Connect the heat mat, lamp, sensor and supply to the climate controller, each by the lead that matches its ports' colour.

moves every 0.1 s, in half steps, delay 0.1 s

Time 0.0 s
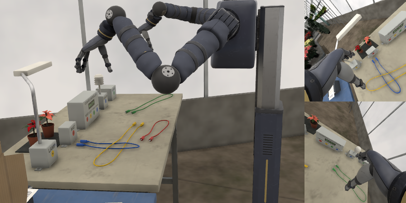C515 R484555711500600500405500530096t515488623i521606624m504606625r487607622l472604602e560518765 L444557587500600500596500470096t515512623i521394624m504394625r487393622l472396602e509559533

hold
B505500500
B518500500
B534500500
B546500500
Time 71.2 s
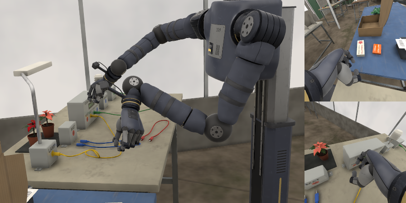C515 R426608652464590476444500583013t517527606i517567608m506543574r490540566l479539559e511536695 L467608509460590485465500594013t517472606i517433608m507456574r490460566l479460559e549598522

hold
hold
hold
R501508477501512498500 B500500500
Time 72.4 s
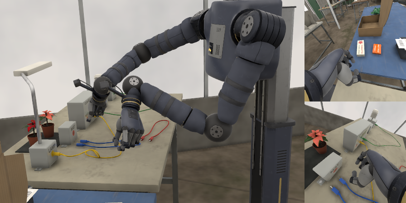C515 R426621619465594500500500600013t517527606i517567608m506543574r490540566l479539559e487554660 L467608509460590485465500594013t517472606i517433608m507456574r490460566l479460559e549598522

R503550409499530494500e486536376
R501546430500518497500e497526404
R500536453
R501520477499502502500
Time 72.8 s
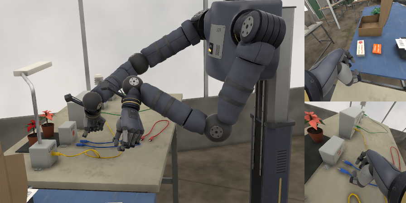C515 R426631602469595507520499598013t517527606i517567608m506543574r490540566l479539559e483562634 L467608509460590485465500594013t517472606i517433608m507456574r490460566l479460559e549598522

hold
hold
R499500502
R496504502
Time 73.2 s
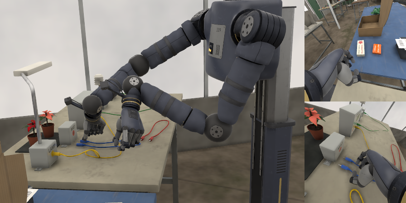C515 R427632600468594507521500598013t517527606i517567608m506543574r490540566l479539559e483563630 L467608509460590485465500594013t517472606i517433608m507456574r490460566l479460559e549598522

R477516502
R462528502500502500500
R460536501
R470536501
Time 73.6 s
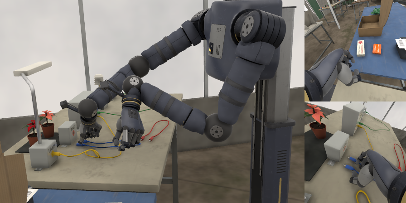C515 R421637600468595507522500598013t517527606i517567608m506543574r490540566l479539559e484563625 L467608509460590485465500594013t517472606i517433608m507456574r490460566l479460559e549598522

R486530501
R497522500500500500500
R502512501
hold
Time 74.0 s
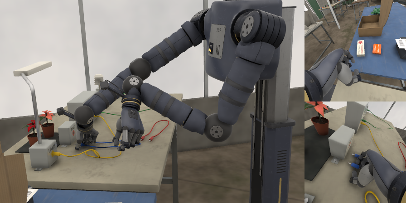C515 R418642600468595507522500598013t517527606i517567608m506543574r490540566l479539559e485565616 L467608509460590485465500594013t517472606i517433608m507456574r490460566l479460559e549598522

hold
Rt500504501i500496501
R500504503
R502504504i500495500
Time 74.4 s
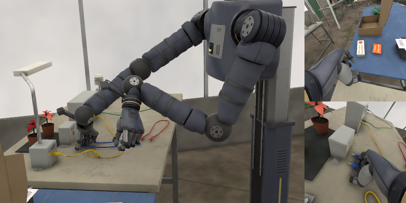C515 R418642601468595507522500598010t517529606i518565608m506543574r490540566l479539559e485565616 L468608509460590485465500594013t517472606i517433608m507456574r490460566l479460559e549598522

R501504506t500503500i500495500
R502504507i501495500
R502504510t500502500i501495500
R502502507t500502500i501495500
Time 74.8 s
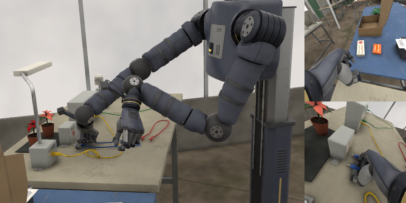C515 R419642601468595507522500598004t518532606i518559608m506543574r490540566l479539559e485565618 L468608509460590485465500594013t517472606i517433608m507456574r490460566l479460559e549598522

R500498503t500499500i500499500
R502484501t500503498i500497498m500500499r500500499l500500499
R502464504t501508496i501493495m500500497r500500497l501500497
R505444519t501506497i501495496
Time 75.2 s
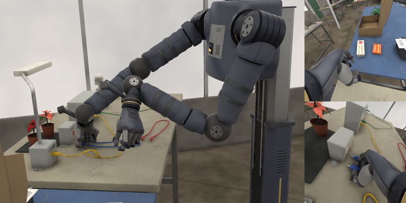C515 R419640602468595507522500598002t518533606i518557608m506543574r490540565l478539559e485565620 L467608509460590485465500594013t517472606i517433608m507456574r490460566l479460559e549598522

R509434539497500500500t501505499i501495498m500500497r500500497e486472585
R518446569t500505499i501494498m500500497r500500497l501501498e496472608
R525464594497498500500t500506498i501493497m500500497l501501498
R531482607497498500500t501508496i502492495m500500497r500500497l500500498
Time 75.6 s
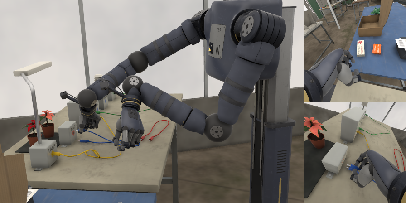C515 R421629613468595506521501598001t518534606i519557608m506543569r490540562l479540556e483560636 L467608509460590485465500594013t517472606i517433608m507456574r490460566l479460559e549598522

R531490607494498501500t501509495i502491495m500500497r500500497l500500498
R531498607494498501500t501508496m500500497l500500498e538480607
R531498607496498502500t500504498i500495497m500500497r500501497l500501498
R532500608497498500500m500500497l500501498
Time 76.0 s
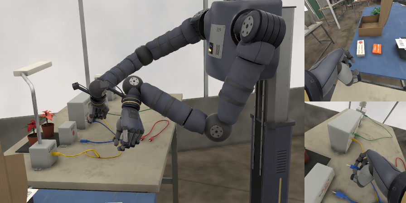C515 R428627635467594502520505598000t518534606i519556608m506543566r490540559l479540553e489557661 L467608509460590485465500594013t517472606i517433608m507456574r490460566l479460559e549598522

R534500606496498499500m500501498
R531498607496498499500r499501499l500501499
R531498607494498501500e555462575
R531498607e556458567
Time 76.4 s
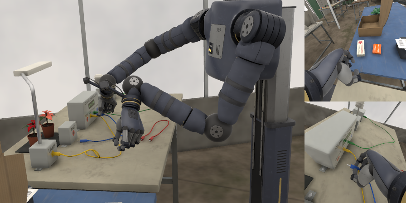C515 R435627658467594498518508598001t518534606i518557608m506544563r490542557l478541551e500552680 L467608509460590485465500594013t517472606i517433608m507456574r490460566l479460559e549598522

R531498607496498502500m500501499r500502499e557460560
R531500607496498502500
R529504605496498499500
R519510602496498499500
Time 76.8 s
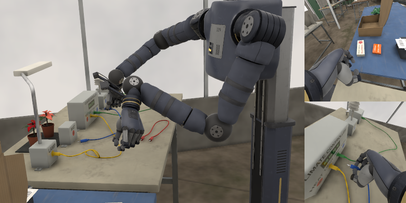C515 R441627681466594495517511598002t518534606i518557608m506545562r490543556l478542551e512543693 L467608509460590485465500594013t517472606i517433608m507456574r490460566l479460559e549598522

R508518593
R496526570499500502500i501494497
R485530542499500502500t501506497i502492496
R487520518t501507497i502491496
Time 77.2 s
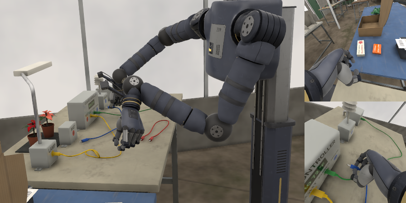C515 R442631698466594492516514598002t518534606i518557608m506545562r490543556l478542551e519540698 L467608510460590485465500594013t517472606i517433608m507456574r490460566l479460559e549598522

R495506506t501508496i502490495
Rt501507496i501492495
Rt500504498i500495497
R497500500500502500500
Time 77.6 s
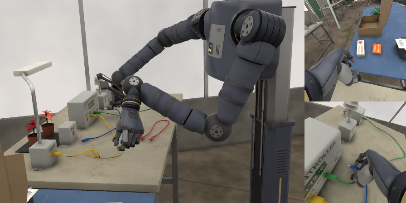C515 R441633700466594492516514598001t518534606i519556608m506545562r490543556l478542551e518541697 L467608509460590485465500594013t517472606i517433608m507456574r490460566l479460559e549598522

R482504503500512497500
R468506504499520494500
R462506505500514497500
R465504505
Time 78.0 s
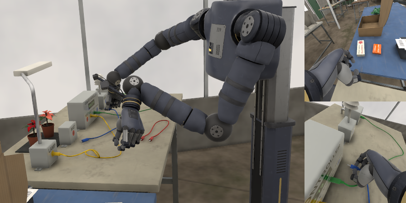C515 R436634701467594495525514596002t518534606i519557608m506545562r490543556l478542551e514544694 L467608509460590485465500594013t517472606i517433608m507456574r490460566l479460559e549598522

R472500505500502500500
R478498505
R480500502
R483500502e485500490
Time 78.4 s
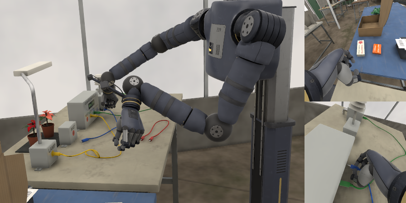C515 R431634702467594495526514595002t518534606i519557608m506545562r490543556l478542551e510547690 L467608509460590485465500594013t517472606i517433608m507456574r490460566l479460559e549598522

R486500501
R487498503i501494497
R489498501t502506497i502492496
Rt502507497i502491495
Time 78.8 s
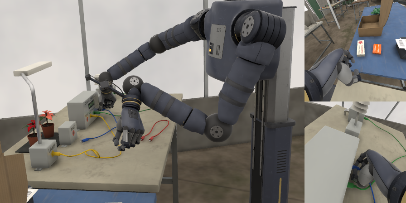C515 R428634702468594495526514596002t517534606i518557608m506545562r490543556l478542551e507547689 L468608509460590485465500594013t517472606i517433608m507456574r490460566l479460559e549598522

Rt502508496i502490494
Rt502509496i501489494
Rt503513493i503486491m500500501
R492500501500496500500t504521487i505479485r500499501
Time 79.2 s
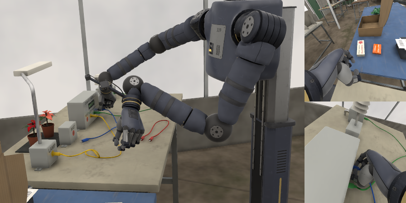C515 R428634702468594495526514596001t517535606i518556607m506545562r490543556l478542551e507547688 L468608509460590485465500594013t517472606i517433608m507456574r490460566l479460559e549598522

R486500501500492500500t505525484i506477482
R480498502t505526483i506476482
R475498502i506476481r500501499
R469498503
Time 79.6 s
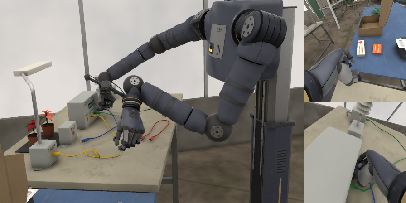C515 R427634703468595495523513596000t516535606i519556608m506545563r490542557l478542551e507548688 L468608509459590485465500594013t517472606i517433608m507456574r490460566l479460559e549598522

R466498503t506525482m500500499
hold
R475498502499498504500
R483500502499498510500
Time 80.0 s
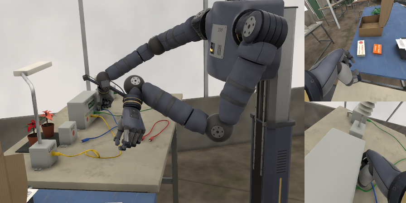C515 R425634703468595495524513596000t512536605i519556608m506545562r490543556l478541551e505549686 L468607509459590485465500594013t517472606i517433608m507456574r490460566l479460559e549598522

R492500501503500515500
R497502500505502519500
R504502501503502521500
R503502500501500514500
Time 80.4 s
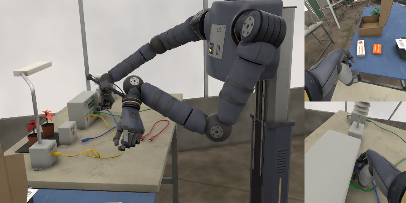C515 R425634703457590498523513596000t513536605i519557608m506545562r490543556l478541551e508548689 L468608509460590485465500594013t517472606i517433608m507456574r490460566l479460559e549598522

R500500500501500506500
Rt507522485i506477483
R500500500t507524483i506475480 L499500502
Rt506519488i505480486
Rt502507496i502492496
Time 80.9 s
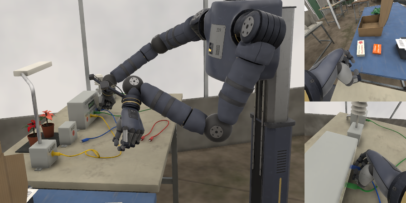C515 R425634703454589498523514596000t514536605i518556608m506545562r490543556l478541551e510548690 L467608509460590485465500594013t517472606i517433608m507456574r490460566l479460559e549598522

R500500500t500499500i500501500 L501500498
Rt500498500i500502500
Rt500496500i499503499
Rt500495501i499503499
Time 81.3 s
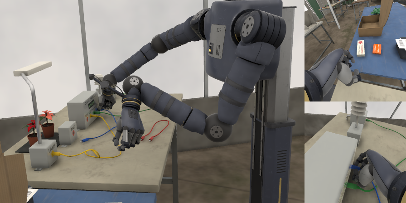C515 R425634703453589498523514596002t513535606i519558609m506545562r490543556l478541551e510547690 L468608509460590485465500594013t517472606i517433608m507456574r490460566l479460559e549598522

Rt502491501i499509499m500499505r500498503l500500503
Rt503493501i499507500m500498507r500499503l500499503
Rt503498500m500499508r500498507l501498506
Rm500500506r500499504l500499504
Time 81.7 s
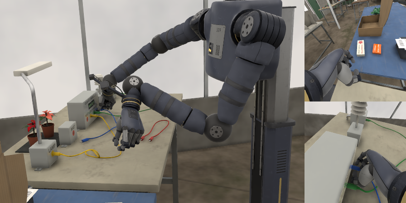C515 R425634703453588498523514596014t515526606i518566607m506544566r490542558l478541553e510548690 L467608510460590485465500594013t517472606i517433608m507456574r490460566l479460559e549598522

Rm500500505l500500503
Rr500500502l500500502
hold
Rm500500501r500500502
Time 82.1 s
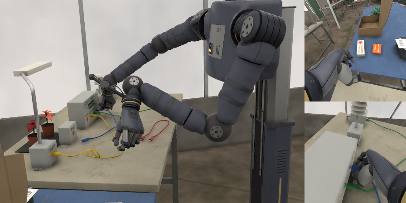C515 R425634703453588498523514596013t517527606i517567608m506543573r490541563l478540558e510548690 L467608509460590485465500594013t517472606i517433608m507456574r490460566l479460559e549598522

R504498498m500500501r500500502l501500501
R519490495
R536478494l500499501
R555460491500496500500r500499501
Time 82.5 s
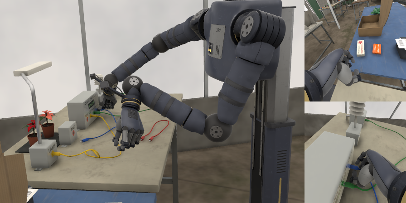C515 R428633702453589498523514596013t517528606i517567608m506543574r490541565l479540559e511547692 L467608509460590485465500594013t517472606i517433608m507456574r490460566l479460559e549598522

R561450480501490498500
R544456451503478497500
R520470417502464494500
R498486399505458494500
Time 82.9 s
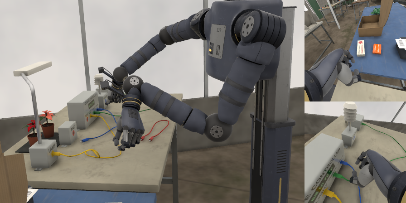C515 R438624695455589494511512599013t517528606i517567608m506543574r490540566l478539560e520538699 L468608510460590485465500594013t517472606i517433608m507456574r490460566l479460559e549598522

R488494396505458494500e481506489
R483500395505458494500
R481500395507458495500
R481502395508458496500
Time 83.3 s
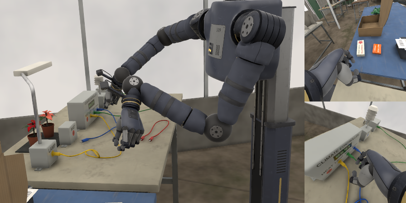C515 R436623672463592485481508598013t517528606i517567608m506543574r490540566l478539560e517539697 L467608509460590485465500594013t517472606i517433608m507456574r490460566l479460559e549598522

R481502395507458498500
R479502397507458498500
R479504397507460498500e463520466
R481506398507462498500e460516464
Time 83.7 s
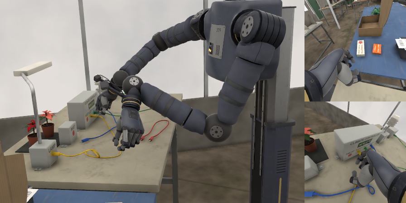C515 R432623650470593480452503588013t517528606i517567608m506543574r490540566l478539560e510545692 L467608509460590485465500594013t517472606i517433608m507456574r490460566l479460559e549598522

R482512399506464499500
R483524405506468499500
R486534418503476500500
R490536437502486501500
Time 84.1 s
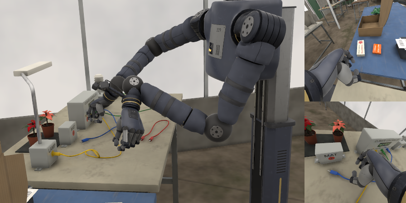C515 R429627629476595478432500573013t517528606i517567608m506543574r490540566l478539560e502550683 L467608509460590485465500594013t517472606i517433608m507456574r490460566l479460559e549598522

R493532458500494500500
R497520479500498500500
hold
hold
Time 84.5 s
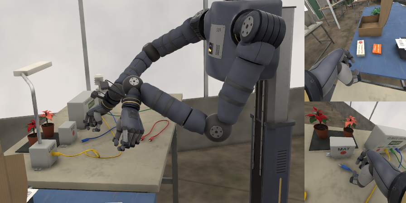C515 R427633621477595477428500570013t517528606i517567608m506543574r490540566l478539560e498555676 L467608509460590485465500594013t517472606i517433608m507456574r490460566l479460559e549598522

hold
hold
R484514484
R470530470500498500500e478516461
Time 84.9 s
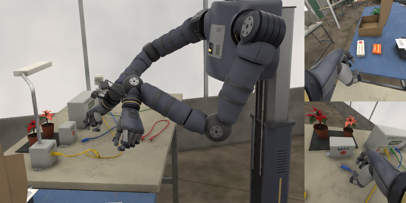C515 R427633621477595477428500570013t517528606i517567608m506543574r490540566l478539560e498555676 L467608509460590485465500594013t517472606i517433608m507456574r490460566l479460559e549598522

R470538470e478516458
R480536481
R492530491
R500522497
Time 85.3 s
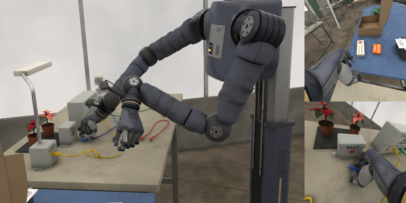C515 R422641615478595477428500569013t517528606i517567608m506543574r490540566l478539560e494559668 L467608509460590485465500594013t517472606i517433608m507456574r490460566l479460559e549598522

R500512500
hold
hold
Rt501499501i500499500
Rt501503501i501496500
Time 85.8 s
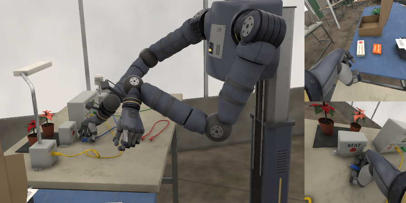C515 R422643615477595476428500569012t517528606i517567608m506543574r490540566l478539560e494561666 L468608509460590485465500594013t517472606i517433608m507456574r490460566l479460559e549598522

Rt501504500i501495500
R500504500i500495500
Rt500503500i500495500
Ri500495500
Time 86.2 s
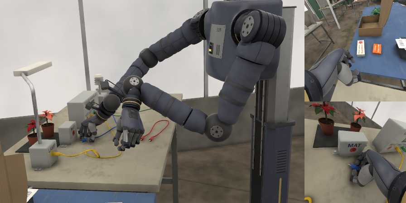C515 R421643615477595476428500569007t518531606i518562607m507543574r490540566l478539560e494561666 L468608509460590485465500594013t517472606i517433608m507456574r490460566l479460559e549598522

Rt500502501
R502502501t500503500i501495500
Rt500503500i500500501
R502498501t500501499i501498499
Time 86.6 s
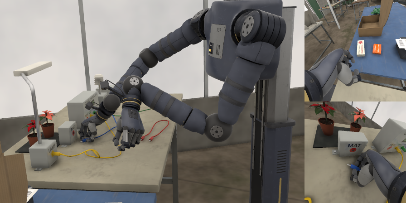C515 R421642616477595476428500569002t518533606i519558608m507543574r490540566l478539560e494561666 L468608509460590485465500594013t517472606i517433608m507456574r490460566l479460559e549598522

R502484501t500506497i501494496m500500497r500500498l501501498
R502466504t501509495i502490494r500500497
R503446515500504500500t501505498i501494497m500500497l501501497
R506436534498508499500m500500497r500500497
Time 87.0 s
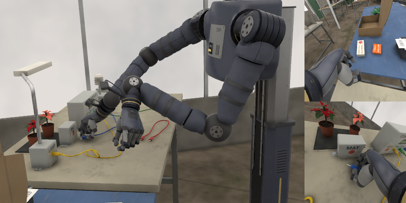C515 R422638616478595477428500569001t518534605i519557607m507543572r490540564l479540558e494559668 L467608509460590485465500594013t517472606i517433608m507456574r490460566l479460559e549598522

R514446561498514499500i500495498m500500497r500500497l500500498e519462549
R523462585498520499500t500505498m500500497r500500497l500500498e528462557
R526478597497522497500m500500497r500500497l500500498
R526490603497522497500m500500497r500500497l500501498
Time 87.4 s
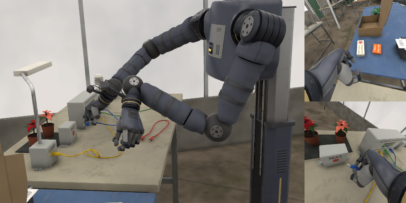C515 R425628630475594478437501577001t518534606i518557608m507543568r490540561l479540555e498552678 L467608509460590485465500594013t517472606i517433608m507456574r490460566l479460559e549598522

R526496603497524497500m500500497l500501498
R528500601497524497500m500500497r500501498l500501498
R528500601497522497500
R526500603498522499500
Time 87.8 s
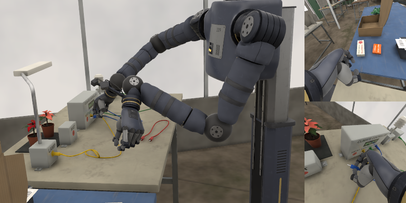C515 R431627652474594480451504587001t518534606i518557608m507543564r491540558l478541553e507547689 L467608509460590485465500594013t517472606i517433608m507456574r490460566l479460559e549598522

R526498603498524499500m500501499r499501499l500501498e537468534
R528500601497524497500e532464530
R528498601497522497500
R528500601498522499500m500501499r500501499
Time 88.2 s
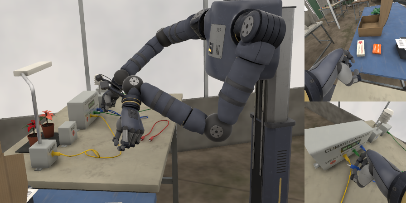C515 R436627674472594483466507594001t518534606i518557608m507544563r490541557l478542551e516540696 L467608509460590485465500594013t517472606i517433608m507456574r490460566l479460559e549598522

R526498603497524500500
R526500603496524499500
R528498601497522497500
R528498601498522499500
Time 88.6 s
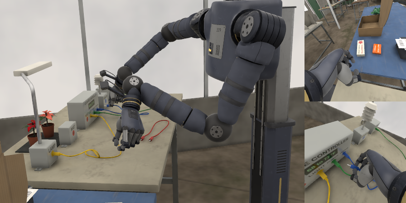C515 R442627696470594486483510598002t518534606i518557608m507545562r490542556l478542550e523535701 L467608510460590485465500594013t517472606i517433608m507456574r490460566l479460559e549598522

R526498603497522500500
R526500603497524500500
R525502601497524500500
R523504600497522500500
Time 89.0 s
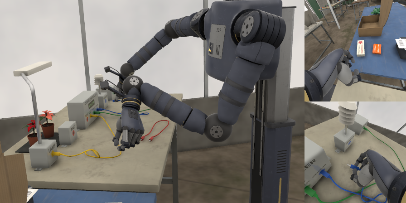C515 R447627719468594489500512599002t518534606i518557608m507545562r490542556l478542550e527531703 L467608509460590485465500594013t517472606i517433608m507456574r490460566l479460559e549598522

R514510595497520500500
R503518586498518499500
R493528562498512499500i501494497r500501500
R486528538500508500500t501507497i501493496
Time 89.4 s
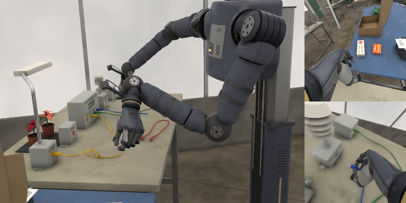C515 R449629738466594491514514598002t518534606i518557608m507545562r490542556l478542550e526533703 L468608510460590485465500594013t517472606i517433608m507456574r490460566l479460559e549598522

R487518518t501508496i501492496
Rt501507497i501493497
Rt501504498i501495498
hold
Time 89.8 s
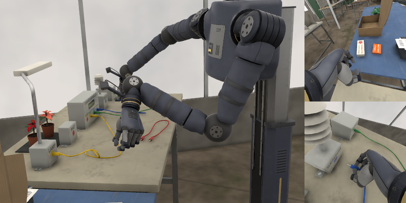C515 R447633742466594492516514598002t518534606i518557608m507545562r490543556l478542550e523538700 L467608509460590485465500594013t517472606i517433608m507456574r490460566l479460559e549598522

R497500500503500500500i501495497
R480504502515508494500
R465508502525516492500e449538465
R459508502521512494500t500505498i501494497e447536461
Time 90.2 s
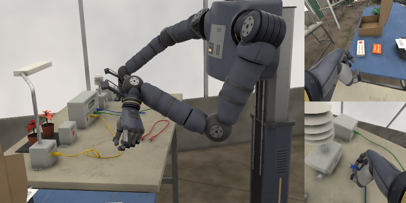C515 R445633742468595500520507598002t518534606i518557608m507545562r490543556l478542550e521540699 L468608510460590485465500594013t517472606i517433608m507456574r490460566l479460559e549598522

R462502505510506498500i501495497
R472500505
R476500504
R482500503
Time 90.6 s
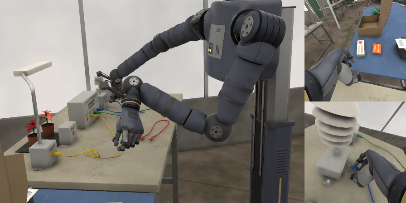C515 R438634744470595507524500597002t518534606i518557608m507545562r490543556l478542550e511546692 L467608509460590485465500594013t517472606i517433608m507456574r490460566l479460559e549598522

R483500502
R484500500
R486500498
Ri501493497
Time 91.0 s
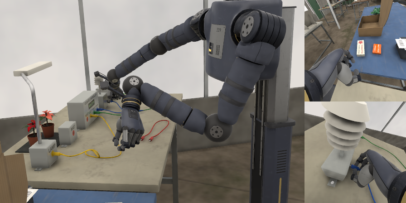C515 R435634744470595508524500597002t517534606i518557608m507545562r490543556l478542550e508549688 L467608509460590485465500594013t517472606i517433608m507456574r490460566l479460559e549598522

Rt502507497i502492496
Rt502508496i502491495
Rt502509495i502490494
R494500498t503513493i502487492m500500501l500500501
